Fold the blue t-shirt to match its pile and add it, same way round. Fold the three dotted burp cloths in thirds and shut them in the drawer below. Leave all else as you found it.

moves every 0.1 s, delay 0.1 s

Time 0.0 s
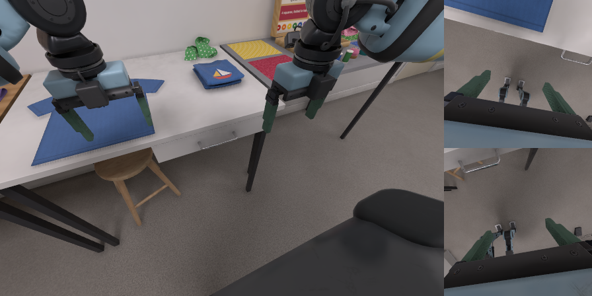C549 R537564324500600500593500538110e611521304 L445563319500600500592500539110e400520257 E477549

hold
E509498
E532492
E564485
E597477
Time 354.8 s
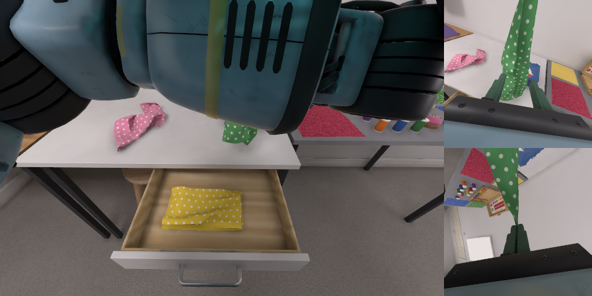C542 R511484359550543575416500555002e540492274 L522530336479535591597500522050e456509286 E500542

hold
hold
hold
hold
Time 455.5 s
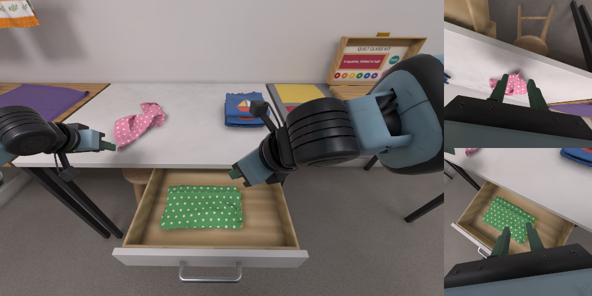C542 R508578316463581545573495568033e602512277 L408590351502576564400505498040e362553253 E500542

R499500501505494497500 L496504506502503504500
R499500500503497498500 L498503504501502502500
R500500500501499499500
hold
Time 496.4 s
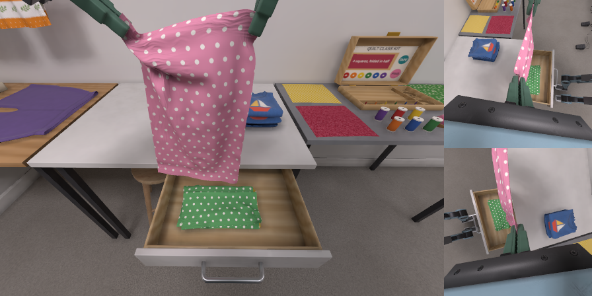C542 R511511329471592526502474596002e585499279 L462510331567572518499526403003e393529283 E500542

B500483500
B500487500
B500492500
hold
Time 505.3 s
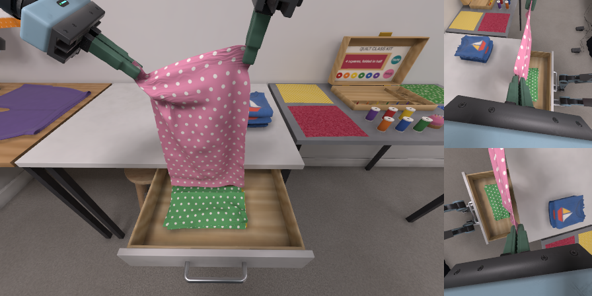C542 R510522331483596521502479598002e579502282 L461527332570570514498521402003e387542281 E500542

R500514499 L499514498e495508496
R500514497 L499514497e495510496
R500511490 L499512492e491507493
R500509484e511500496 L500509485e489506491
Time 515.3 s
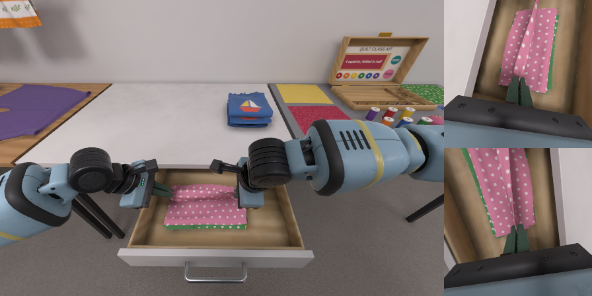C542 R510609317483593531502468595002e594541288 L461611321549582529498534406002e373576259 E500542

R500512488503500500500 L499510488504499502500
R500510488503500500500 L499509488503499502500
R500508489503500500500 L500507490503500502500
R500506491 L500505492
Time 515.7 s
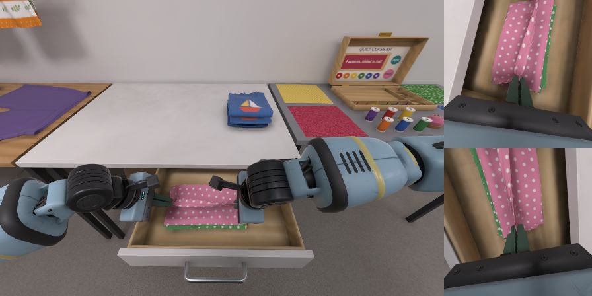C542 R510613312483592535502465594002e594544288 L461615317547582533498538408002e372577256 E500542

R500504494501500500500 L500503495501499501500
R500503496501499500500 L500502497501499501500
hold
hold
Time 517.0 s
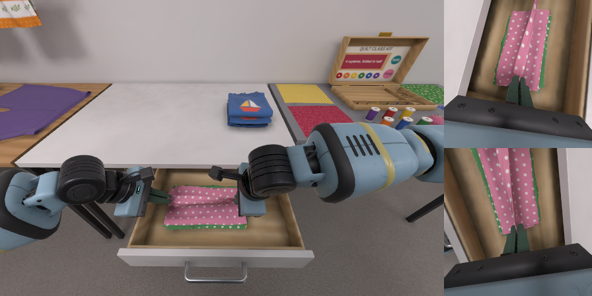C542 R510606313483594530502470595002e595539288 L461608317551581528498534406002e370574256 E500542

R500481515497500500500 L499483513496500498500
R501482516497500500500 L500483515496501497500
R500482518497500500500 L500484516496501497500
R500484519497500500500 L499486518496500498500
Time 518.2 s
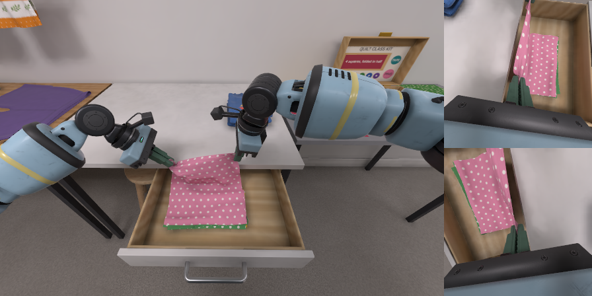C542 R510592341483598514502486599002e585535291 L461595341561578511498515401002e385571274 E500542

R500509515 L499508513
R500511511 L499510510500499501500
R500509508 L499508506
R501506504 L500504503500500501500
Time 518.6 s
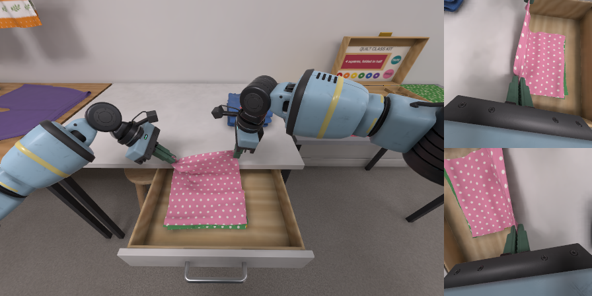C542 R510596346483598514502486599002e582538292 L461598345561579510498514401002e387571275 E500542

R501503500 L500502500
R501501497e503497499 L500501498501500501500
R500500493501500500500e506495498 L499500494
R500499489502500500500 L499500491502500501500
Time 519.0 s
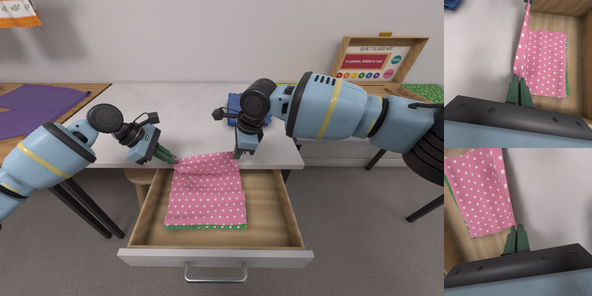C542 R511597345483597515502486599002e582538292 L461599345560579511498515401002e387571275 E500542

R500499485503500500500 L500500488503500502500e489497492
R500501483503500500500 L500501486503499503500
R500503482504500500500 L500502486504499503500
R500505482504500500500 L499505485504500503500
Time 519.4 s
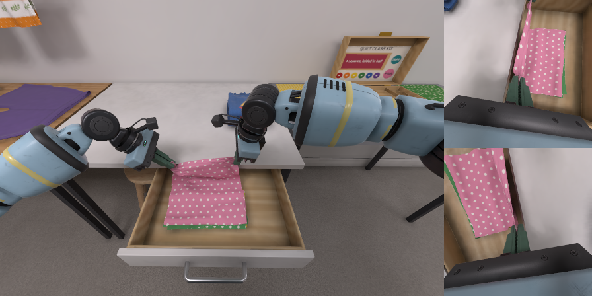C542 R510597338483596521502479598002e588536290 L461599339557581516498521402002e382571271 E500542

R500507483504500500500 L499507485504500502500
R500509483504500500500 L500510486504499502500
R500512484504500500500 L500511486504499503500
R500512484504500500500e505500498 L500511486504500503500
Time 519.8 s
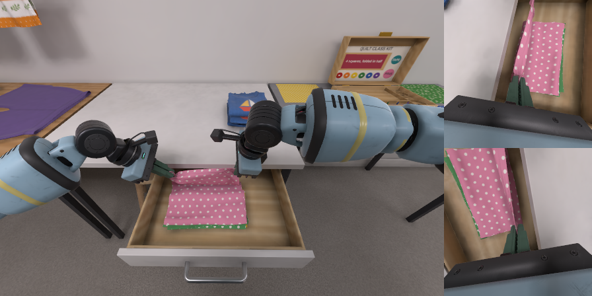C542 R510600331483595526503474596002e591537289 L461603333555581521499526404002e379572267 E500542

R500512484504500500500 L500511487504499503500
R500511485504500499500 L500512486504499503500
R500513485504499499500 L500512486505499503500
R500513486505499500500 L499512487505499503500
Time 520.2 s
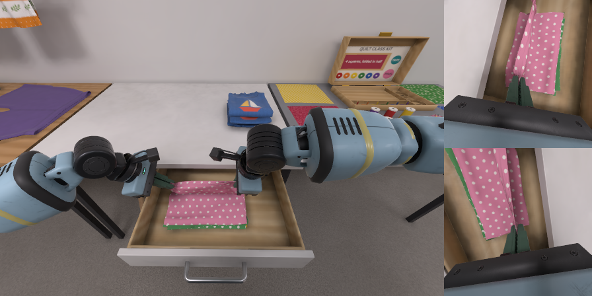C542 R510607324484593533502467594002e593539288 L461609326550582528498534406002e375574262 E500542

R500513486505500500500 L500512487505499503500
R500512486505500500500 L500512487505499503500
R500511487505500500500 L500511488505499502500
R500510488506500500500 L499509488505499502500
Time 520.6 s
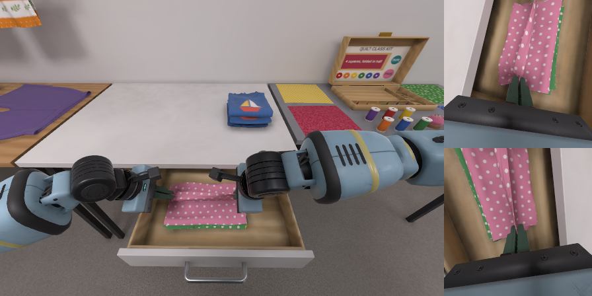C542 R510612318484590540502460591002e594543288 L461614321547581535498541409002e372576257 E500542

R500508490505500500500 L499507490505499502500
R500506492504500499500 L500506492505500501500
R500503495503500499500 L500504494
R500502496502500500500 L500502497501500500500
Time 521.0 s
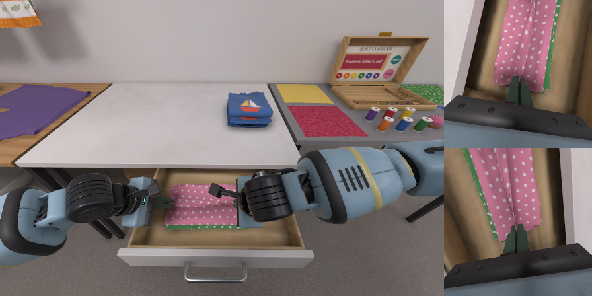C542 R510615314484587546502454589002e593545288 L461616317545579541498546411002e371577254 E500542

L500501499
hold
hold
L500500499500500501511
R500500499499500500500 L500501498499500501500
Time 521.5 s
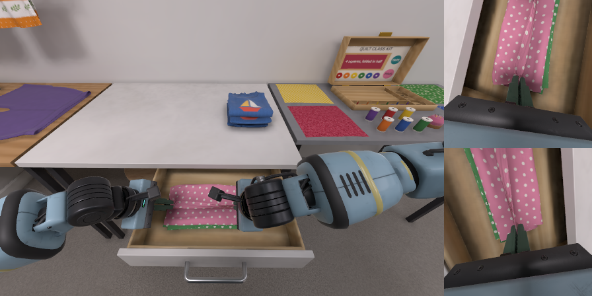C542 R510615314484587547502453588002e593545288 L461617317545579541498547412002e370577254 E500542

R500500498498500500500 L500502498498500500500
R500500497498500500500 L500502498
R500500498498500500500 L500501498499500500500
R500500498 L500501498498500500500
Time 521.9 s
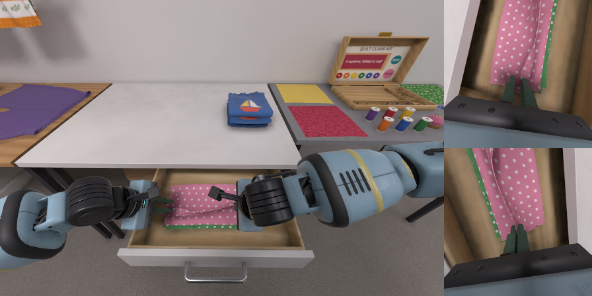C542 R510615313484588544502455589002e593545288 L461617316545580540498545411013e371577254 E500542

R500500498498500500500 L501501498498500500500
R500500498 L501501498498500501500
R500500498498499500500 L500501498498500501500
R500500498 L500501499498500500500
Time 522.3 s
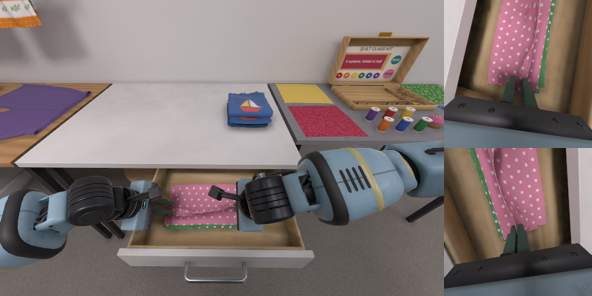C542 R510615312484589542502458591002e594545288 L461618315544582537498542409013e371578254 E500542

R500500499e501497500 L500501499
Re500498500
hold
hold
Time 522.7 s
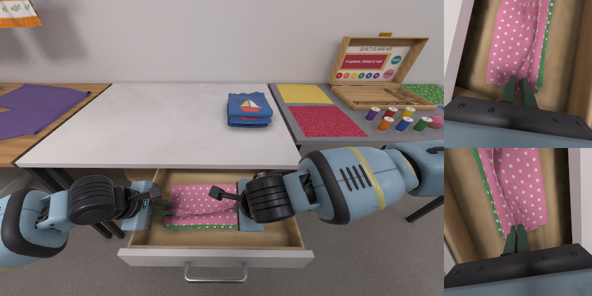C542 R510615311484590541501459591002e594545288 L461618315544582536498541409013e371578254 E500542

hold
hold
R500500499499500500500 L499500500499499500500
R500500498498500500500 L499501499497499500500
R500500498498500501500 L499501498496500500500
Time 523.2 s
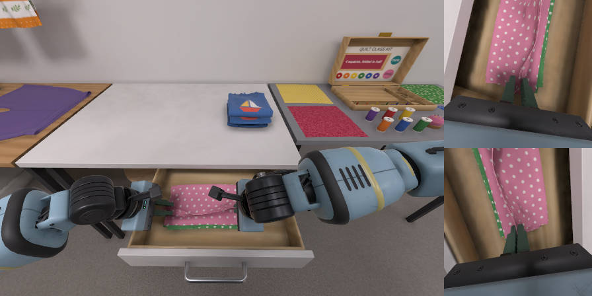C542 R510615311484590539501460592002e594545288 L461619315544583535499539408013e371578255 E500542

R500501498498500501500 L499501496496500501500
R501501497497500500500 L499501495495500501500
R501501496497500500500 L499501495494500501500
R500501496497500500500 L499501495493499501500
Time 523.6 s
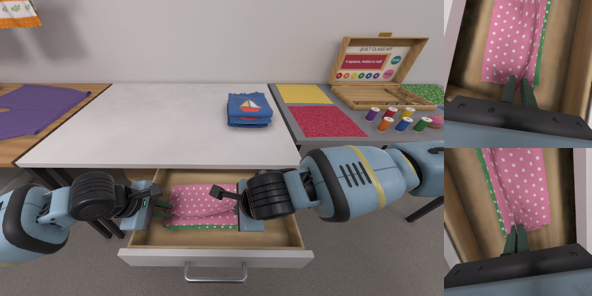C542 R510616310483592536502464593002e594545288 L460619313543586528498532405013e372577256 E500542

R500501496496500500500 L500501493493499501500
R501501496496500500500 L500500493494500501500
R501501496496500500500 L499500492494500501500
R501501495496500500500 L500500492494500501500
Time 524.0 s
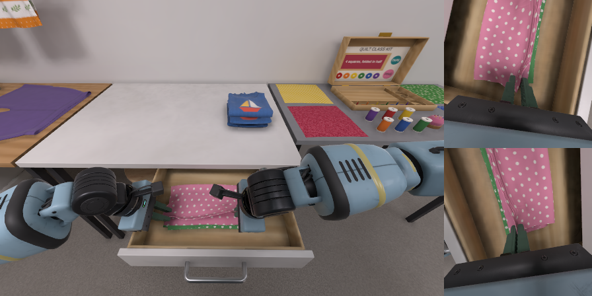C542 R510616308483594530502470595002e595545288 L460619309541589520499522403013e372577257 E500542

R501501495496500500500 L500500491494500501500
R500501496495500500500 L500500490494500501500
R500501497496500500500 L500499491495500501500
R500501497497500500500 L500499493496500501500
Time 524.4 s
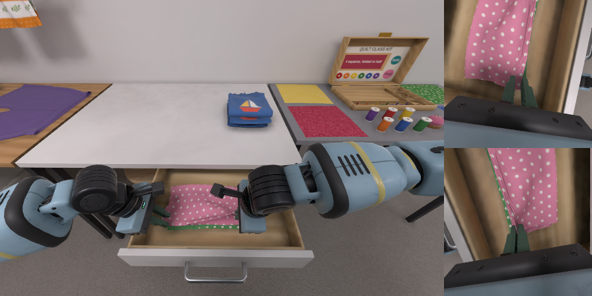C542 R510617306483595525502475597002e595545288 L460619306540591513498515401013e373576258 E500542

R501500497498500500500 L500499496497500500500
R500500498498500500500 L500499497498500500500
hold
R500500500
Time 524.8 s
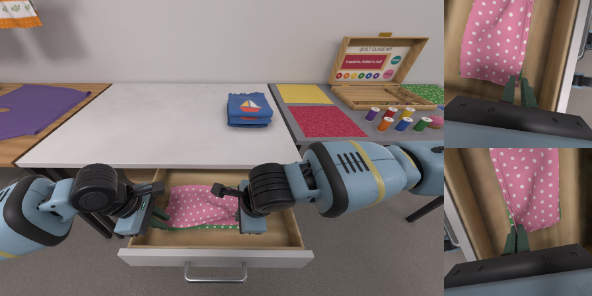C542 R510617305483596522502478598002e595545288 L460619304539591509498511401013e373576258 E500542

hold
hold
R502500501501500500500
R504500501503500501500e506497498
R506501501503500501500
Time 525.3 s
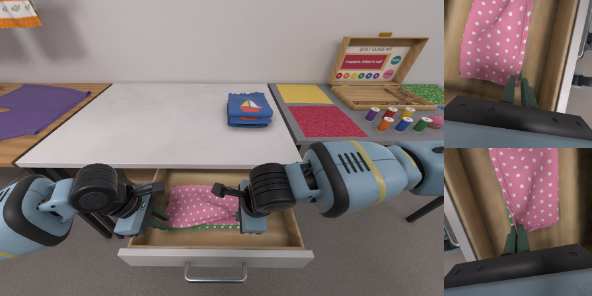C542 R511617306482595524502476597002e596545287 L460619304539591509498511401013e373576258 E500542

R505500502502499501500 L500500500
R503500501
hold
hold
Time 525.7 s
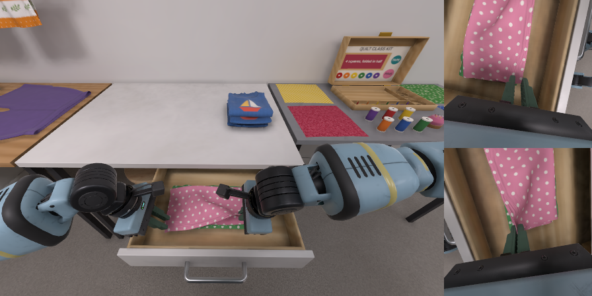C542 R513617306481595526502474597002e598544286 L460618304539591509498511401013e373576258 E500542

hold
R500500501501500500500
hold
R499499501502500500500
R499498502503500500500
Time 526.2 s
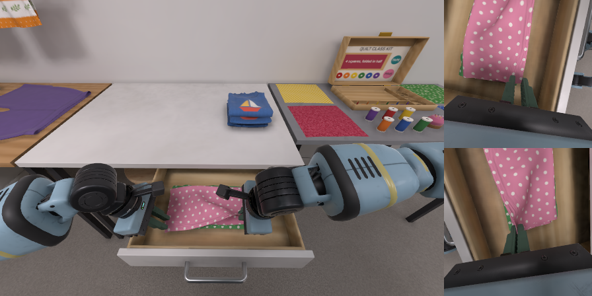C542 R513616306481594528502472596002e598545286 L460618304539591509498511401013e373576258 E500542

R499498503504500500500
R499498503505500500500
R498499503505500499500
R498499503505500499500
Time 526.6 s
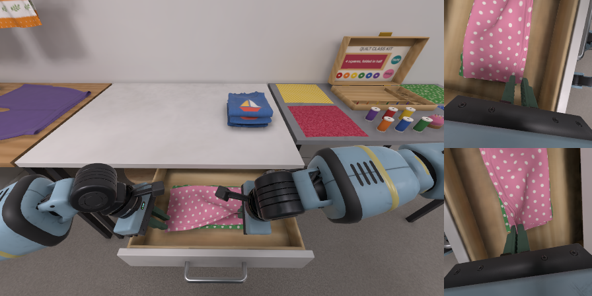C542 R512616308482592534502466594002e597545287 L460618304539591509498511401013e373576258 E500542

R499499504505500500500
R499500504505500500500
R499500504505500500500
R499500504506500500500
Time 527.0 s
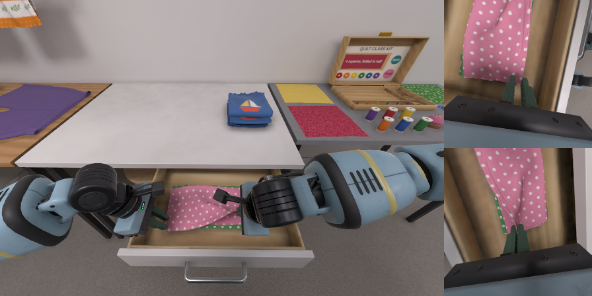C542 R512615309482590540502459591002e596545287 L460618304539591509498511401013e373576258 E500542

R499500504506500500500
R499501503505500500500
R499501503504500500500
R499501503504500500500
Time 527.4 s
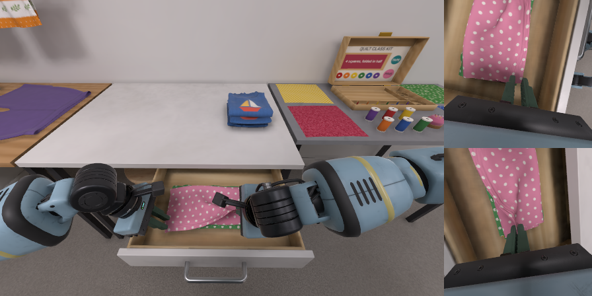C542 R511616311482586548502452588002e596547287 L460618304539591509498511401013e373576258 E500542

hold
R500501501501500500500
hold
hold
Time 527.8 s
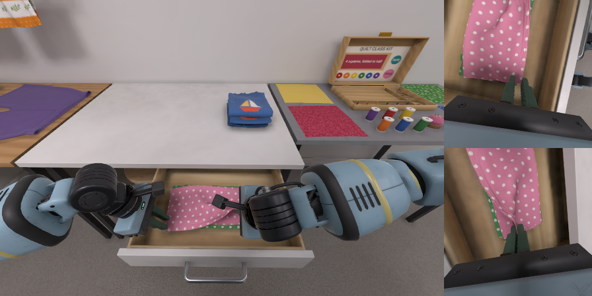C542 R511616311482585550502450587002e595547287 L460618304539591509498511401013e373576258 E500542

hold
R500500499500500500520 L500500500500500500515
R500500499499500500500
R501500498497500500500
R501500496495500500500e501494500 L500499500
